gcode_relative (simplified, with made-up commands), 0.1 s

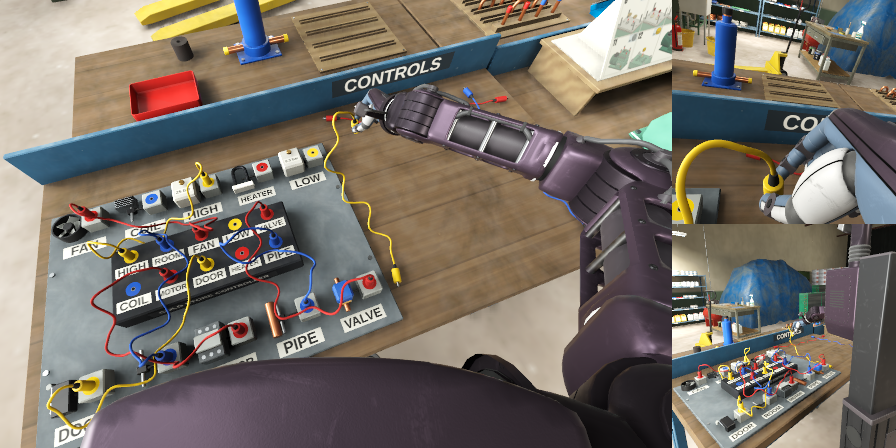R 592 -45 149, 17 47 -86, 98 -12 13, 5, tips 13 27 104, 13 50 105, 6 38 53, -8 35 48, -18 34 44. Base. Head 0 62. Camera 116 -2 608, 47 0 -88, 0 -100 0

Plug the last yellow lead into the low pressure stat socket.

G91 G1 X3.4 Y20.8 Z-10.9 A2.3 B1.3 C-0.4 S0.0
